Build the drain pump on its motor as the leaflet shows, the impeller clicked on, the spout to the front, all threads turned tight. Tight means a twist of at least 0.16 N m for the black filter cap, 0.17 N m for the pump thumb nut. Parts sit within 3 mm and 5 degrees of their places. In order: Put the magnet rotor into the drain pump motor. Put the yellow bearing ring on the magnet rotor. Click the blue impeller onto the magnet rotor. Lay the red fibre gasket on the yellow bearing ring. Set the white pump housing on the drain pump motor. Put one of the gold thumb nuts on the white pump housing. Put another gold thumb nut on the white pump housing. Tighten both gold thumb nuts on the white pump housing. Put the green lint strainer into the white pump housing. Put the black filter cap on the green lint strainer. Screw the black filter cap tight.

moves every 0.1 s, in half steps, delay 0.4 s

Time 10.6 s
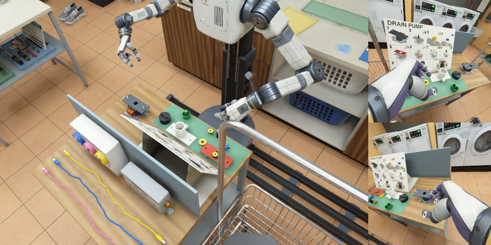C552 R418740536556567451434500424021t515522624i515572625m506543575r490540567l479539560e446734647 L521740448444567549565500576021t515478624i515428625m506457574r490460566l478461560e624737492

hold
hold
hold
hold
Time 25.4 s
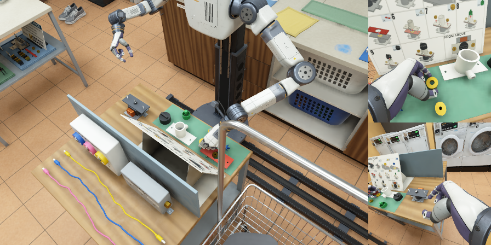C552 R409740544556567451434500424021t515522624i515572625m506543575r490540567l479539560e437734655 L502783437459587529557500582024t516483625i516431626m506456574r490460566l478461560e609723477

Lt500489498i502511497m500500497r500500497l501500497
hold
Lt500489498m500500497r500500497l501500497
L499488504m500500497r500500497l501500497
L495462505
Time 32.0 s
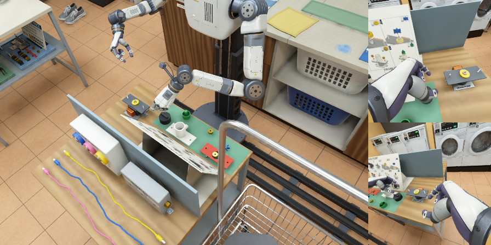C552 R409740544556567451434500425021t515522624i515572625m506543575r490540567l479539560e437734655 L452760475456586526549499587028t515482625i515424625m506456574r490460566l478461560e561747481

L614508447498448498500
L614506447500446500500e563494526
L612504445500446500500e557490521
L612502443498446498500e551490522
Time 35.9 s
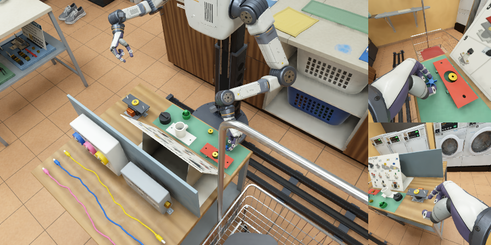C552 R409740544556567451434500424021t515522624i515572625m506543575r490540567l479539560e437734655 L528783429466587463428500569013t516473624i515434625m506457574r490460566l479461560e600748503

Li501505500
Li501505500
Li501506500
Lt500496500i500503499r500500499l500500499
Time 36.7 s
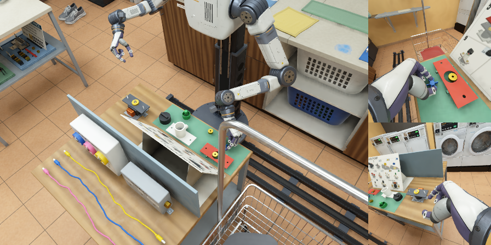C552 R409740544556567451434500424021t515522624i515572625m506543575r490540567l479539560e437734655 L528783429466587463428500569011t515475624i516443626m506457574r490460566l479461560e600748503

Lt500490498i501508498m500500497r500500497l501500497
L500496500t500491498i501508498m500500497r500500497l500500498
L496472501t500490498i501509497m500500497r500500497l500500498e500494486
L489444504500502500500t501491498i501508497m500500497r500499497l500500498e497492479
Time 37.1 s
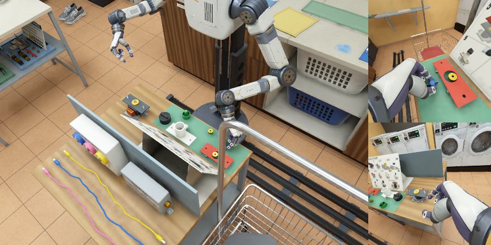C552 R409740544556567451434500424021t515522624i515572625m506543575r490540567l479539560e437734655 L528783429466587464428500569007t515473624i516446625m506456572r490460564l479461557e600748503

L469418515500508500500t501495499i501505498m500500497l500499498e486494472
L449410530500518498500m500499498e474498470
L422426544500528498500r500499500l500499500e464504470
L404456556500536500500t501493498i501506498e457510477
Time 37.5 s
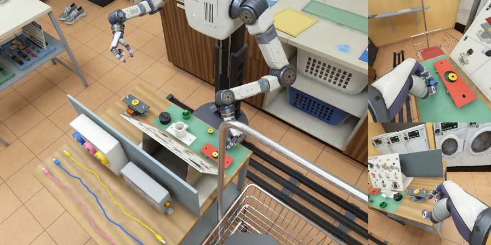C552 R409740544556567451434500424021t515522624i515572625m506543575r490540567l479539560e437734655 L528781429466587464428500569007t515473624i516445626m506456568r490460560l479460555e600748502

L391482560500540500500t501492498i501507498e452514484
L389494562500542500500t501493498i501506498e447514490
L389500564502540500500t500495499i500505498e442514493
L391502564502540502500t501493499i501506498e440514495
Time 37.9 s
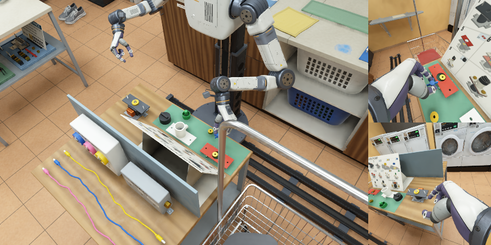C552 R409740544556567451434500424021t515522624i515572625m506543575r490540567l479539560e437734655 L518765435463587468436501577008t515473624i516445625m507455566r490459558l478459553e595748496

L389500564500540502500t501494499i501505498e438514494
L389500562500540500500t501493498i501506498e434510492
L389498562500540500500t500494499i500505499e430506493
L389496562502540500500i501506498e428504493
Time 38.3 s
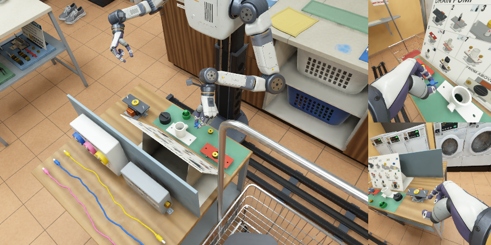C552 R409740544556567451434500424021t515522624i515572625m506543575r490540567l479539560e437733655 L496762448455587480460501592008t515473624i516445625m507455566r490458559l478459553e584750493

L389494562502540502500t500492499i501508498e426500494
L391492562500540502500t501491498i502509497m500500499r499499499l500500499e424496494
L391492562500540500500t501489497m500500498r499499498l500499498e422492496
L389494562500540500500t501488497i502511496e420488495
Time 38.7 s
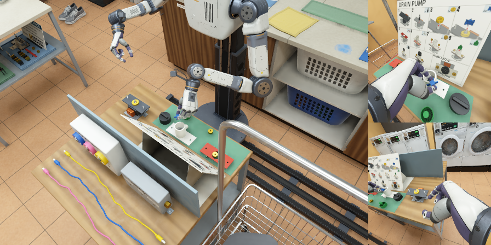C552 R409740544556567451434500424021t515522624i515572625m506543575r490540567l479539560e437734655 L473762462451587493487501599008t515472624i516444626m507455566r490458559l478459553e570753492

L389492560502542500500m500500498r500499498e420482495
L389492562502542502500e420478495
L398492555502536502500e423476498
L411496549500528500500
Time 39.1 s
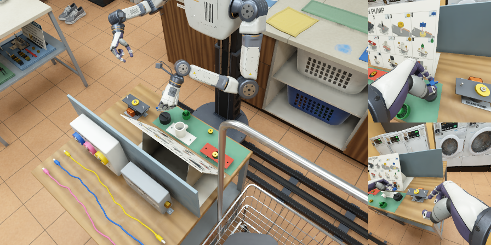C552 R409740544556567451434500424021t515522624i515572625m506543575r490540567l479539560e437734655 L452761474451587505512501599007t515472624i516445626m507455565r490458558l478459553e554752491

L440508533500518500500
L469520517500510502500
L491520505
Lt501492498i501507497
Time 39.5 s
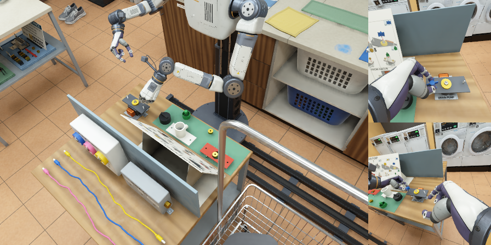C552 R409740544556567451434500424021t515522624i515572625m506543575r490540567l479539560e437734655 L427760488455587521543500590007t515472624i517445626m507455563r490457556l478458551e537748490

Lt501495499i500505498m500500501r500500501
Lm500500502r500501502l501501501
Lm500501503l501501502
L498500498500500498500r500501502
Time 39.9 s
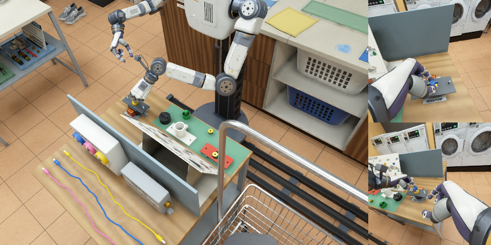C552 R409740544556567451434500424021t515522624i515572625m506543575r490540567l479539560e437734655 L419762493457587525551501586007t515472624i517445626m507455563r490457556l478458551e531747492

L497502493498500498500
L497502493496500497500
hold
hold
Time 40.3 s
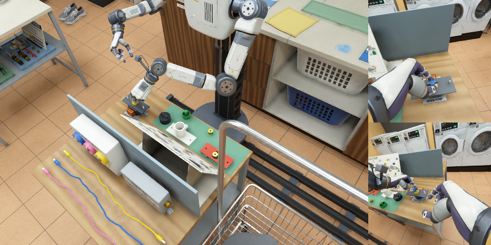C552 R409740544556567451434500424021t515522624i515572625m506543575r490540567l479539560e437734655 L419762493457587525551501586008t515472624i516444625m507455565r490458558l479459552e532747492

hold
L500504500
L500510500500500502500
L500514500
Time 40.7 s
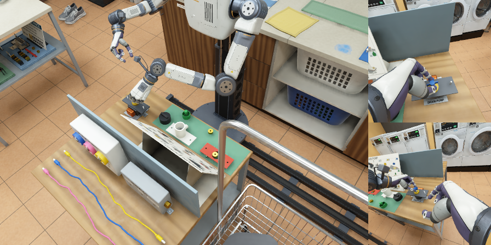C552 R409740544556567451434500424021t515522624i515572625m506543575r490540567l479539560e437734655 L419763492458588523551501586007t515472624i516444625m507456566r490458559l479459553e531746492

L500516500
hold
hold
hold
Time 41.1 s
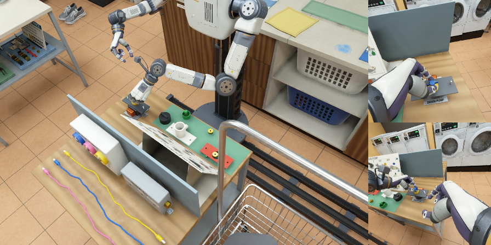C552 R409740544556567451434500424021t515522624i515572625m506543575r490540567l479539560e437734655 L418764492458588523551502586007t515472624i516444625m507456566r490458559l479459553e531746492

Lt501490497i502509497m500500501r500500501l500500501
L500502498t502483495i503515494r500499500
L500510500t502480494i503518493m500499499r500499498l500500499
L500518500i503520492m500499498l500499498
L502524500t502479493i504521491m500500497
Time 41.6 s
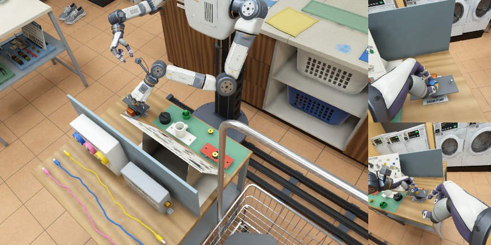C552 R409740544556567451434500424021t515522624i515572625m506543575r490540567l479539560e437734655 L418766492458587523551502586007t515472624i516444625m507456566r490458559l479459553e532747493

L502530500t502475491i505524489m500500498r500500498
L500530500t502471489i506528486l500500499
Lt502468487i507531483m500499499
L500516498t503465484i508535478r500499499
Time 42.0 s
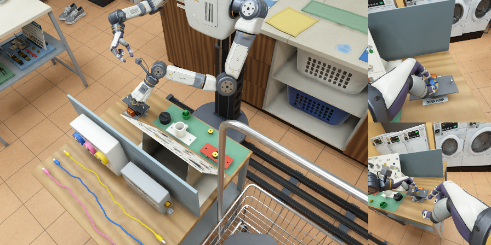C552 R410740544556567451434500424021t515522624i515572625m506543575r490540567l479539560e437734655 L418766492457587523551503586006t516471624i516446625m507455565r490457558l478459552e532747493

L500506500t503462481i509538475
L498496500
L498488500e495492491
L500488500
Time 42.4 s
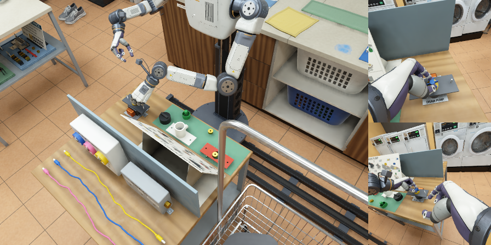C552 R410740544556567451434500424021t515522624i515572625m506543575r490540567l479539560e437734655 L419767492456587523551503586005t517470624i516445625m507455563r490458556l478458551e533747493

Lt504468486i507532481m500500499
Lt503474490i505527486
Lt503482494i504520491l500499499
Lt503482495i504519492
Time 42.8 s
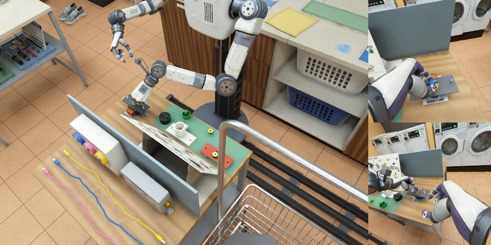C552 R409740544556567451434500425021t515522624i515572625m506543575r490540567l479539560e437734655 L418765492458588523551502586004t515470623i516446625m507455563r490457556l478458551e532747493

Li503519492
Ll501500500
Lt502485496i503515494
L498504500t501494499i498506498l500501500
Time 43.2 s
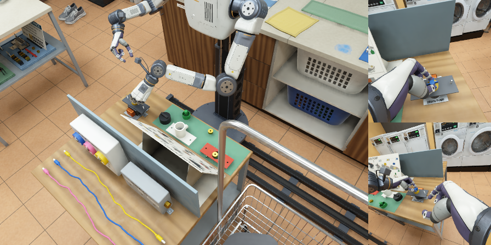C552 R409740544556567451434500424021t515522624i515572625m506543575r490540567l479539560e437734655 L419765492458588523551502586005t515470624i516446625m507455562r490457556l478458551e532746492

L498508500t500501500i496499500l499500500
L498508500t500503500i498497500
L500502500t500505499i499495499
L502482500t499513500i498482499m500500502r500501502l501500501
